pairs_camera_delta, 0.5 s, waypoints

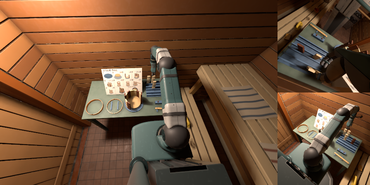R 159 -219 975, 11 12 99, -14 99 -11, 29, tips 15 25 125, 24 69 125, 6 69 125. Base. Head -4 58. Camera 1744, 0 -53 -85

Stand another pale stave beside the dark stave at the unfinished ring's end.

position x=+12 y=+21 z=+64 rotation rx=-0.2 ry=-1.4 rz=-1.1 thumb thumb_x=+0 thumb_y=+0 thumb_z=+0 index index_x=+0 index_y=+0 index_z=+0 middle middle_x=+0 middle_y=+0 middle_z=+0 | base forward=+0 left=+0 turn_left=+0.0
